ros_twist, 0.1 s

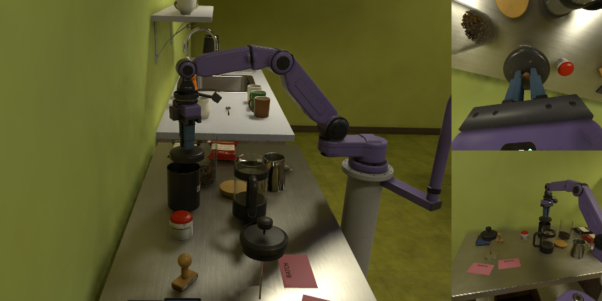R 585 -143 200, -1 1 -100, 0 100 1, 18. Camera 1043 936 632, -44 -82 -36, -88 47 3

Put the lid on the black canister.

twist: {linear: {x: 0.005, y: -0.009, z: -0.066}, angular: {x: 0.02, y: -0.03, z: 0.01}}
gripper: {position: 0.009}
